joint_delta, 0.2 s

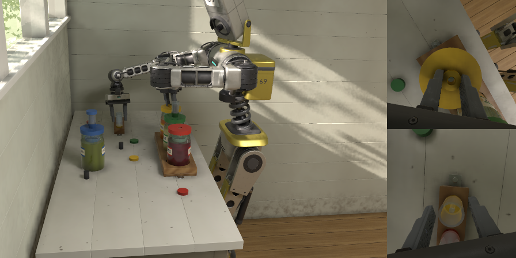R joints 63 50 -74 72 -89 79 -88, 491 -303 68, -7 25 -97, 96 28 0, 50. L joints 88 -2 -91 100 -84 75 -32, 263 -137 194, -19 -21 -96, -72 69 -1, 25. Torso joints 456. Base. Camera 518 1670 750, -19 -92 -34, -98 18 5

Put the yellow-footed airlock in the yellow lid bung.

R502498500495501502497500 L491494482493487495500491 T499 B500500500
